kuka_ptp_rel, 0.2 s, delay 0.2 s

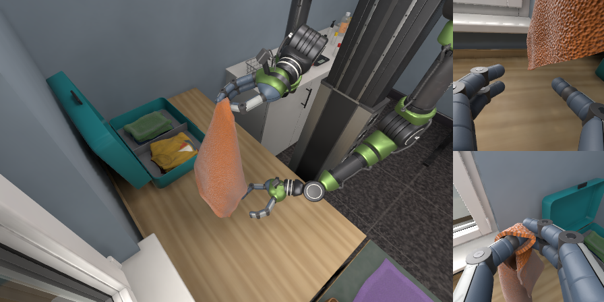R joints -43 6 135 -27 -76 118, 532 -36 591, 82 -44 -38, -44 -90 9, 0, tips 0 -6 145, 12 2 147, -12 2 146. L joints -12 -15 74 110 -43 -26, 483 63 169, 95 -20 -24, -21 -98 0, 58, tips 0 38 146, 12 -37 147, -12 -37 147. Torso joints 844. Base. Camera 805 310 942, -41 -49 -77, -79 61 3

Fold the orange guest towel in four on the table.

R: PTP_REL {A1 -0.08, A2 -0.04, A3 0.08, A4 -0.08, A5 -0.04, A6 0.02}
L: PTP_REL {A1 -0.27, A2 2.11, A3 -2.22, A4 0.36, A5 0.17, A6 -0.30}
L: GRIP(56.3)
L: SET_middle({middle_x 0.0, middle_y 1.4, middle_z 0.0})
